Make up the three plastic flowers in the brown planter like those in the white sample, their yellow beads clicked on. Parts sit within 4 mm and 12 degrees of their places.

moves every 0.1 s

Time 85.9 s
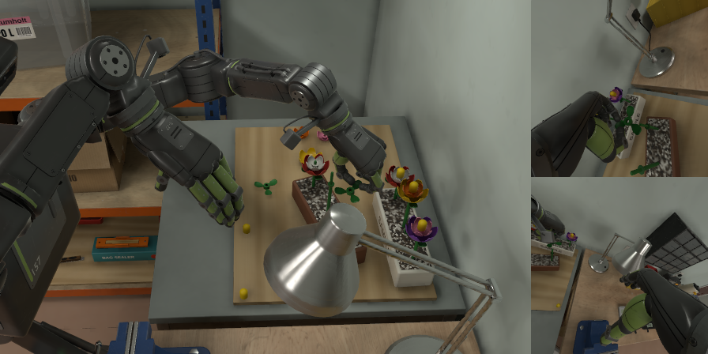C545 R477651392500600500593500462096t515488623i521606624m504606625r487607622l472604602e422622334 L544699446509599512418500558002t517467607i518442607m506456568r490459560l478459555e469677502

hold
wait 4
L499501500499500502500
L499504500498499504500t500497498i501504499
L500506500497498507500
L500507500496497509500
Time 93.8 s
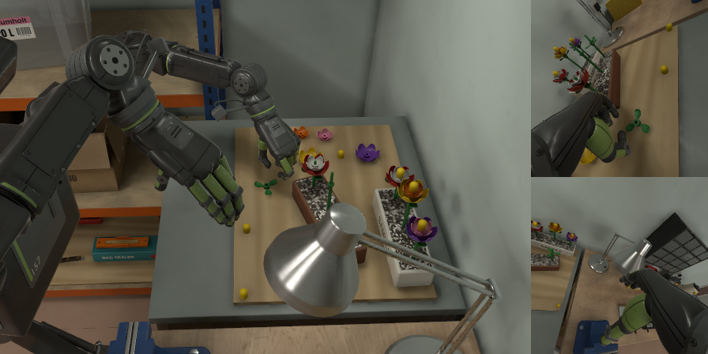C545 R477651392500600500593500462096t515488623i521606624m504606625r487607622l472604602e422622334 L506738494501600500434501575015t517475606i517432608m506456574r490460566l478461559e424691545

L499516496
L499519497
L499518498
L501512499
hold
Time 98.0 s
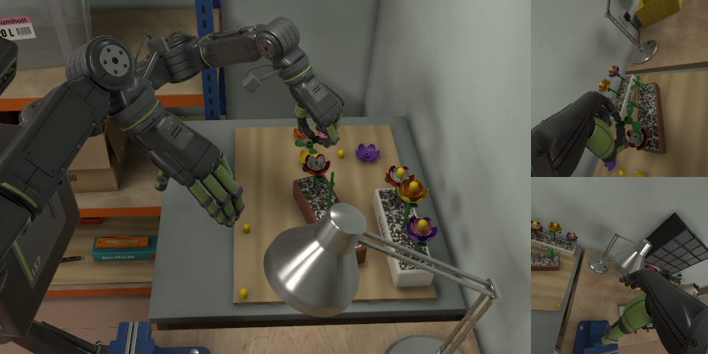C545 R477651392500600500593500462096t515488623i521606624m504606625r487607622l472604602e422622334 L526696475507599508424499565003t518467606i519442608m506456568r490459560l478459554e455682524

L526484473502497497500
L520491479502497498500
L511501488
L502507495500500499500
L499505499
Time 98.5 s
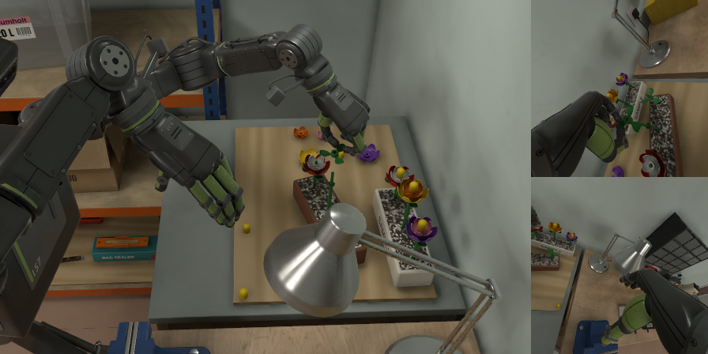C545 R477651392500600500593500462096t515488623i521606624m504606625r487607622l472604602e422622334 L538693464509599512421499561003t518467606i519442608m506456568r490459560l478459554e462679514

L498501500
hold
hold
hold
hold
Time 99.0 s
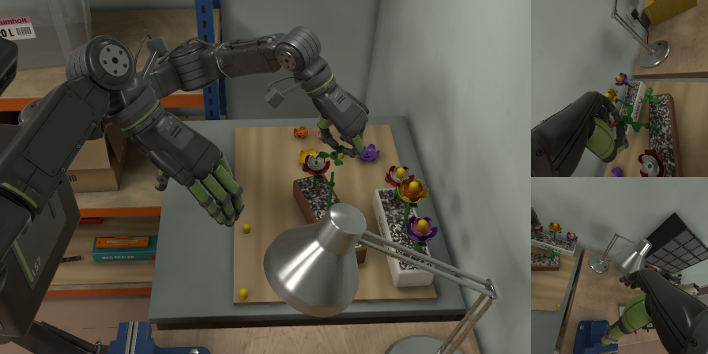C545 R477651392500600500593500462096t515488623i521606624m504606625r487607622l472604602e422622334 L538693464509599512421500562003t518467607i519442608m506456568r490459560l479459554e462680514

L499503500499500501500
L500507500497500503500
L501513500496499505500
L501518500496499506500
L500518500497500504500
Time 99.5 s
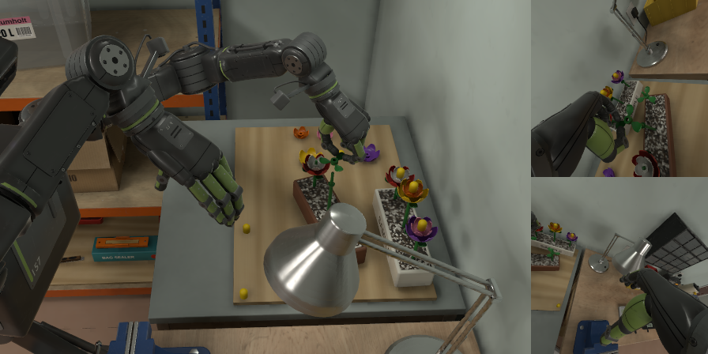C545 R477651392500600500593500462096t515488623i521606624m504606625r487607622l472604602e422622334 L538699465502600507421498561003t518467607i519442608m506456568r490459560l479459554e462683514

L499513499
L498506499
hold
hold
hold
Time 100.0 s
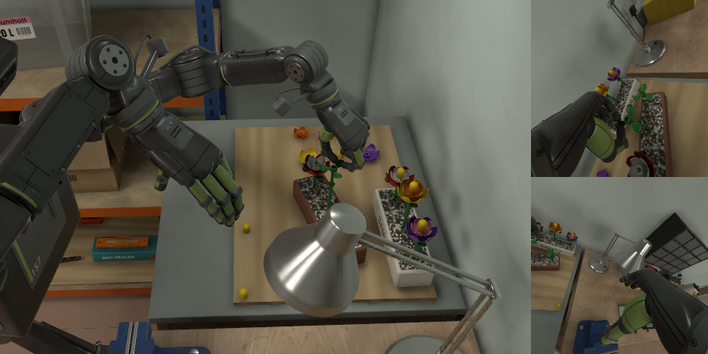C545 R477651392500600500593500462096t515488623i521606624m504606625r487607622l472604602e422622334 L538703465501600505421498561003t518467607i519442608m506456568r490459560l478459554e462685515

hold
L499500499
hold
L498501500
L498503500
L499504499
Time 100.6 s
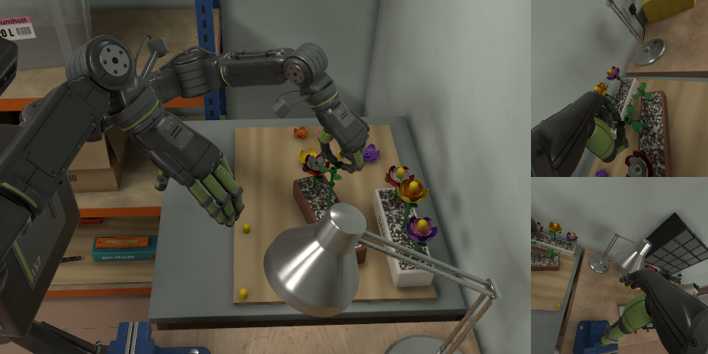C545 R477651392500600500593500462096t515488623i521606624m504606625r487607622l472604602e422622334 L538705465501600505421498561003t518467607i519442608m506456568r490459560l478459554e462685515

L499504499
L498504499
L498504499
L499504499
L499505499
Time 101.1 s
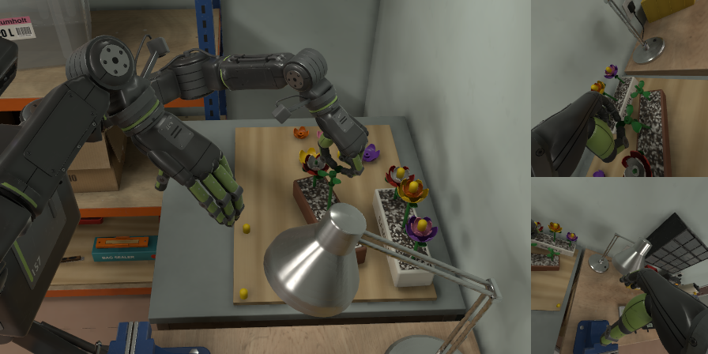C545 R477651392500600500593500462096t515488623i521606624m504606625r487607622l472604602e422622334 L538708465501600505421498561003t518467607i519442608m506456568r490459560l478459554e461687516

L499505499e500499501
L499504499499500500500
L499503499
L498504499
L498504499
